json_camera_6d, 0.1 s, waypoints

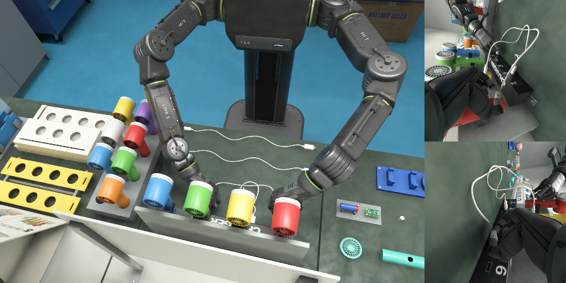R -18 199 923, -6 95 32, 95 14 -26, 6, tips 13 25 91, 16 50 92, 6 38 52, -8 36 47, -18 36 43. L 177 198 794, -5 94 35, 96 13 -23, 5, tips 12 -24 92, 16 -44 92, 6 -38 53, -8 -37 47, -19 -35 43. Base. Camera 1701, -10 -54 -83
{"right": {"position": [-0.018, 0.199, 0.923], "rotation": [0.291, -0.291, 0.911, 0.955, 0.144, -0.259], "gripper": 0.006, "thumb": [0.013, 0.025, 0.091], "index": [0.016, 0.050, 0.092], "middle": [0.006, 0.038, 0.052], "ring": [-0.008, 0.036, 0.047], "little": [-0.018, 0.036, 0.043]}, "left": {"position": [0.177, 0.198, 0.794], "rotation": [0.265, -0.325, 0.908, 0.963, 0.133, -0.234], "gripper": 0.005, "thumb": [0.012, -0.024, 0.092], "index": [0.016, -0.044, 0.092], "middle": [0.006, -0.038, 0.053], "ring": [-0.008, -0.037, 0.047], "little": [-0.019, -0.035, 0.043]}, "base": [0.000, 0.000, 0.000]}

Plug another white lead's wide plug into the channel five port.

{"right": {"position": [-0.021, 0.202, 0.923], "rotation": [0.294, -0.291, 0.911, 0.954, 0.148, -0.260], "gripper": 0.000, "thumb": [0.015, 0.043, 0.081], "index": [0.019, 0.031, 0.078], "middle": [0.006, 0.038, 0.051], "ring": [-0.008, 0.036, 0.047], "little": [-0.018, 0.036, 0.043]}, "left": {"position": [0.179, 0.201, 0.792], "rotation": [0.275, -0.324, 0.905, 0.961, 0.123, -0.248], "gripper": 0.000, "thumb": [0.015, -0.045, 0.079], "index": [0.022, -0.019, 0.066], "middle": [0.006, -0.038, 0.053], "ring": [-0.008, -0.037, 0.047], "little": [-0.018, -0.035, 0.042]}, "base": [0.000, 0.000, 0.000]}
